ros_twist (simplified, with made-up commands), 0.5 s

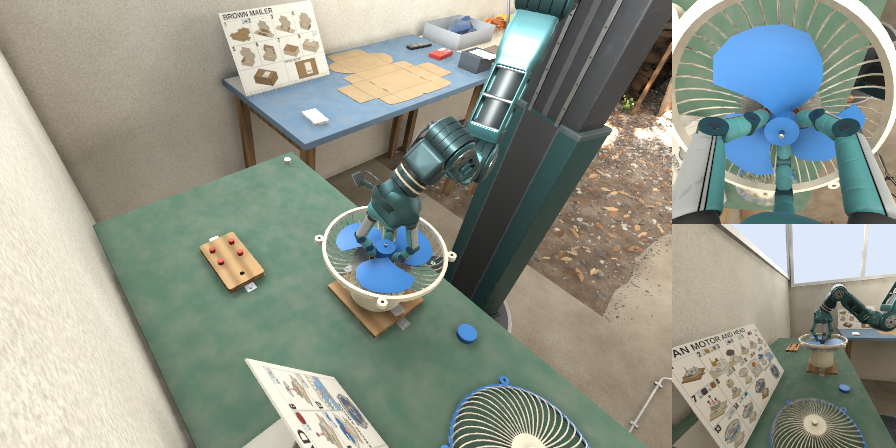R 465 183 939, 0 0 -100, -99 14 0, 36, tips 0 -29 152, 21 12 153, -22 13 152. Base. Camera 774 595 1479, -31 -65 -69, -92 38 5

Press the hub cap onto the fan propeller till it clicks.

twist: {linear: {x: 0.000, y: 0.000, z: 0.000}, angular: {x: 0.00, y: 0.00, z: 0.00}}
gripper: {position: 0.050}
thumb: {thumb_x: 0.000, thumb_y: -0.008, thumb_z: 0.000}
index: {index_x: 0.013, index_y: 0.007, index_z: 0.000}
middle: {middle_x: -0.011, middle_y: 0.007, middle_z: 0.000}
cmd_vel: {linear: {x: 0.000, y: 0.000}, angular: {z: 0.000}}
